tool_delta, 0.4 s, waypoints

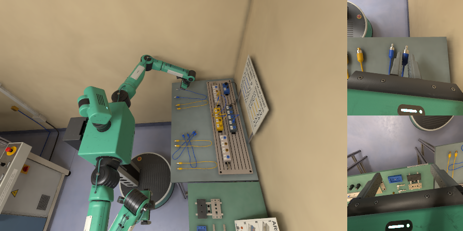R -229 925 98, 0 100 0, 0 0 100, 110. L -97 1212 1093, -56 82 12, 20 -1 98, 13. Base. Camera 1298, -10 83 55, 99 12 0

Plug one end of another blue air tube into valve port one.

R500500500 L540485362503453494487 B500500500
